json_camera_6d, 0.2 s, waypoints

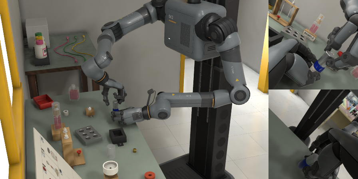R -93 53 1732, 2 90 44, 89 -21 40, 40, tips 16 14 123, 26 71 126, 6 71 125, -13 40 66. L -81 110 1741, -67 1 74, 70 -31 64, 19, tips 15 -26 123, 25 -62 125, 6 -62 125, -14 -43 56. Base. Camera 884, -1 -90 -43
{"right": {"position": [-0.093, 0.053, 1.732], "rotation": [-0.455, -0.385, 0.803, 0.890, -0.213, 0.403], "gripper": 0.040, "thumb": [0.016, 0.014, 0.123], "index": [0.026, 0.071, 0.126], "middle": [0.006, 0.071, 0.125], "ring": [-0.013, 0.040, 0.066]}, "left": {"position": [-0.081, 0.110, 1.741], "rotation": [-0.240, -0.950, -0.199, 0.704, -0.312, 0.638], "gripper": 0.019, "thumb": [0.015, -0.026, 0.123], "index": [0.025, -0.062, 0.125], "middle": [0.006, -0.062, 0.125], "ring": [-0.014, -0.043, 0.056]}, "base": [0.000, 0.000, 0.000]}

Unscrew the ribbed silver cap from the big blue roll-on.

{"right": {"position": [-0.093, 0.054, 1.731], "rotation": [-0.457, -0.388, 0.801, 0.889, -0.214, 0.404], "gripper": 0.038, "thumb": [0.016, 0.019, 0.124], "index": [0.026, 0.072, 0.124], "middle": [0.006, 0.072, 0.125], "ring": [-0.014, 0.040, 0.066]}, "left": {"position": [-0.081, 0.113, 1.743], "rotation": [-0.242, -0.951, -0.192, 0.706, -0.309, 0.637], "gripper": 0.004, "thumb": [0.019, -0.070, 0.102], "index": [0.023, -0.035, 0.111], "middle": [0.006, -0.040, 0.113], "ring": [-0.013, -0.043, 0.056]}, "base": [0.000, 0.000, 0.001]}
